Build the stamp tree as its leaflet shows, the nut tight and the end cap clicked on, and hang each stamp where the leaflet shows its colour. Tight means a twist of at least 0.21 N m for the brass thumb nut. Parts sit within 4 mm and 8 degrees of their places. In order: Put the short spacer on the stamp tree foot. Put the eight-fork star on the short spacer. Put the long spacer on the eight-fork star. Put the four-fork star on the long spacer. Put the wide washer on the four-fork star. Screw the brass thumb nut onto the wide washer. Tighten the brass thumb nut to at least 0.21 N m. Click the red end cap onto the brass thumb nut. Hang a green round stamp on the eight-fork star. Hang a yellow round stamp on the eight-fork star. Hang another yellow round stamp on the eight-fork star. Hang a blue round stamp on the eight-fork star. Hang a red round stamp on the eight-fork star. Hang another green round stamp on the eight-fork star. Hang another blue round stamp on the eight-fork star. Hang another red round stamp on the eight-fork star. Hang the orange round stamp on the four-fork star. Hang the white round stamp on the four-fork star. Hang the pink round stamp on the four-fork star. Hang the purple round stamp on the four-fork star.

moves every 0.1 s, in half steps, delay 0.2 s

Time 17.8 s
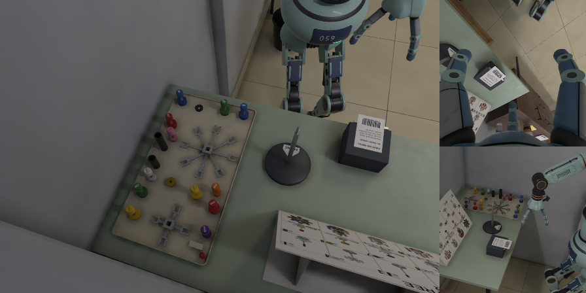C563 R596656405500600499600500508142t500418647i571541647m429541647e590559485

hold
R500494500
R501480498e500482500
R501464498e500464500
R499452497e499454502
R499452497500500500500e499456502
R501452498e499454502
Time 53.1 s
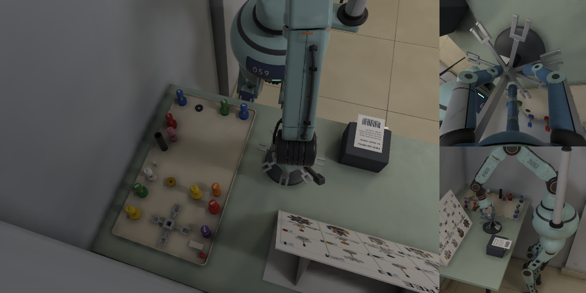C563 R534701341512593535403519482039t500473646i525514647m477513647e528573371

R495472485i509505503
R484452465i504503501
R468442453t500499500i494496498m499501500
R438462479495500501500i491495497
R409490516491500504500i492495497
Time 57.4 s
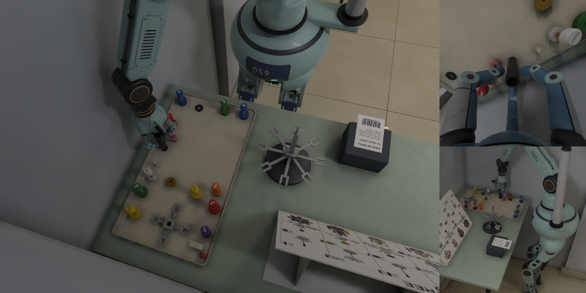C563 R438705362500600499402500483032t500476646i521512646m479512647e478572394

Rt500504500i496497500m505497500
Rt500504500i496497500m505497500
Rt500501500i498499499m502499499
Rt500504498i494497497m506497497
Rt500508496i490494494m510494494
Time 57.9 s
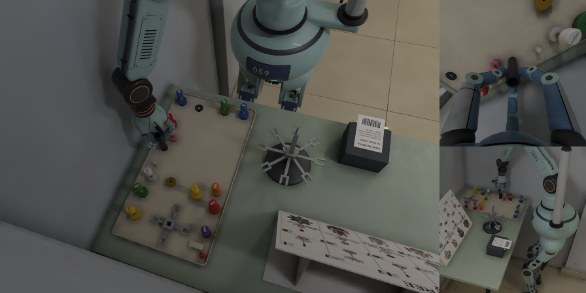C563 R438705362500600499402500483022t500480647i517510647m485509647e478572395

Rt500509496i489494495m511494494
Ri490494495
hold
hold
R500484500
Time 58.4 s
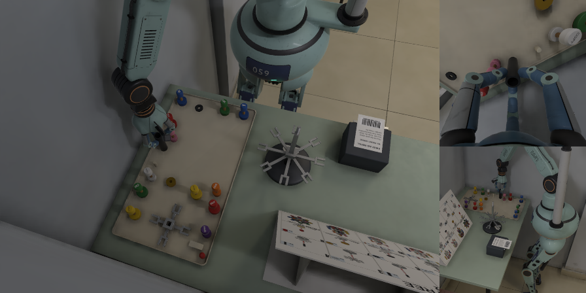C563 R438705362500600499402500483020t500481646i516510646m486508646e478572394

R503466499
R509446496
R520434493
R547434484
R572444473
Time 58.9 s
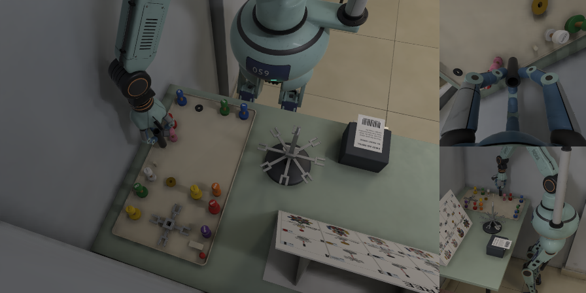C563 R439697362500600499402499483020t500481646i516509646m486508646e481568397

R583450470
R586450470
R585450474
R586450477
R587450480
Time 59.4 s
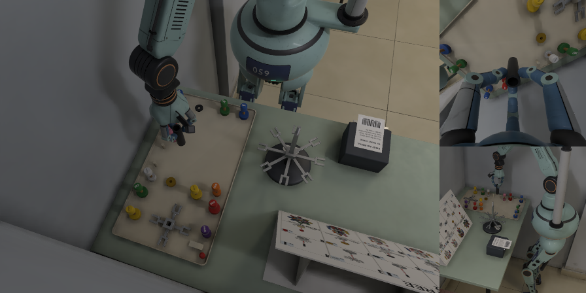C563 R459681354499600499402499483020t500481646i516509646m486508646e497556400

R586450484
R587448487
R587448491
R587448494
R589448495
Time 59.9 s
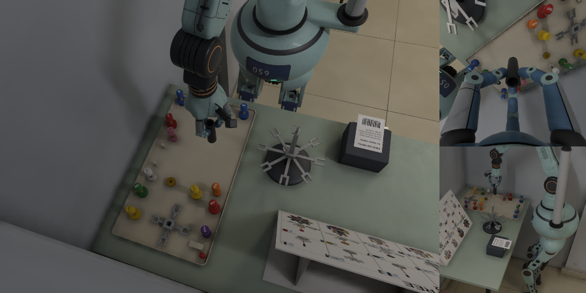C563 R483667349499600499402499483020t500481646i516509646m486508646e512547406

R588450497
R588450497
R590448498
R590448498
R591450496
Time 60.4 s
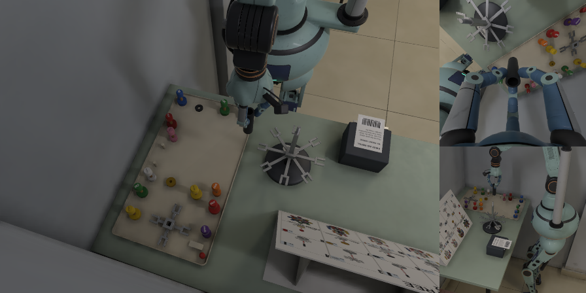C563 R508653348499600499402499483020t500481646i516509646m486508646e524541417

R591456496
R585474495m509494495
R575492496
R544514496
R515526498500500500500
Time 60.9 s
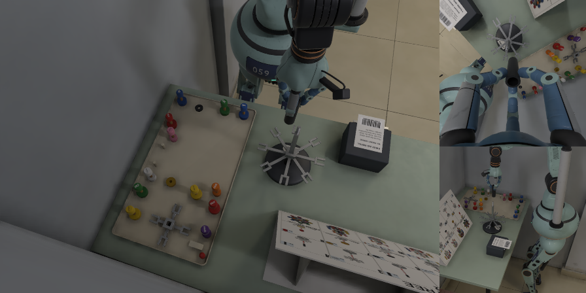C563 R532643347499600499402499483020t500481646i516509646m486508646e530538424

R501520498
R498506499
hold
hold
hold
